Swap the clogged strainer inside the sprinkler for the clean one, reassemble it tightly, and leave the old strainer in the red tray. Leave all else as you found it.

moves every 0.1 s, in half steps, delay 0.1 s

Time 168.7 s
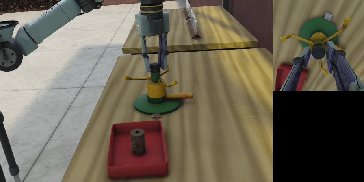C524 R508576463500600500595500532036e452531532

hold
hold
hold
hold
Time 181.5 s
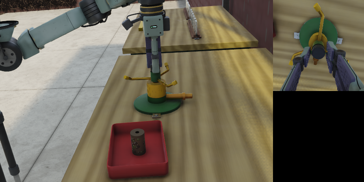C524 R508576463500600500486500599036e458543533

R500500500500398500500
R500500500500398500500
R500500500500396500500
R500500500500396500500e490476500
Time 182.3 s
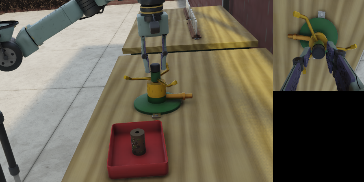C524 R508576462500600500401500486036e454535532

R500500500500406500500e502504502
R500500500500440500500
hold
hold
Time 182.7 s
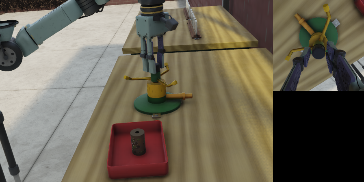C524 R508576463500600500430500429036e454534532

R500500500500500500480
hold
hold
hold
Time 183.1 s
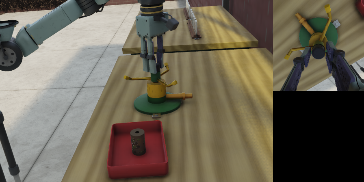C524 R508576462500600500431500428032e454534532

hold
R500500500
hold
hold
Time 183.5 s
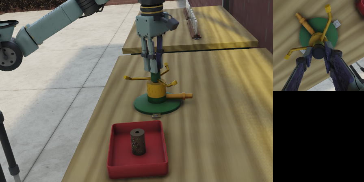C524 R508576463500600500430500428026e454534532

R500500500500508500500
R500500500500546500500
R500500500500586500500
R500500500500604500500
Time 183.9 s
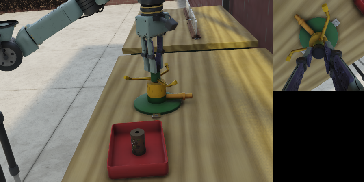C524 R508576463500600500421500439026e454535533

R500500500500604500500
R500500500500608500500
R500500500500608500500
R500500500500608500500
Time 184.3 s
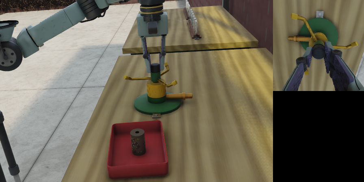C524 R508576462500600500401500514026e456539533

R500500500500608500500
R500500500500606500500
R500500500500608500500
R500500500500606500500
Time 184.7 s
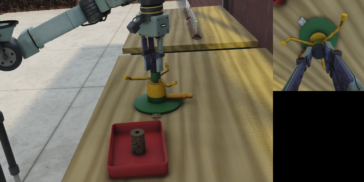C524 R508576462500600500442500582026e458542533

R500500500500606500500
R500500500500590500500e496492501
R500500502500568500500
R500500502500538500500
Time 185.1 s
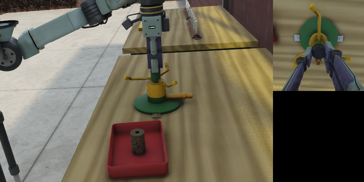C524 R508576462500600500514500599026e458544532

hold
hold
hold
R502500500502502500514
